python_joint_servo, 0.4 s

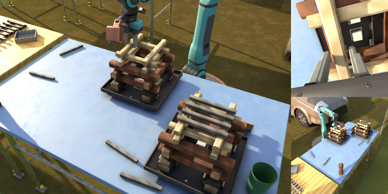R joints 27 -8 96 0 92 -22, 515 -227 237, 0 0 -100, 7 100 0, 36. Base. Camera 1428 260 849, -67 -30 -68, -41 91 -1
arm.servo_j([0.463, -0.145, 1.679, -0.003, 1.602, -0.389])
arm.gripper.move(0.036)
base.move(0.000, 0.000, 0.000)

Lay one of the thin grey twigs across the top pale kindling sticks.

arm.servo_j([0.510, -0.126, 1.582, -0.003, 1.680, -0.428])
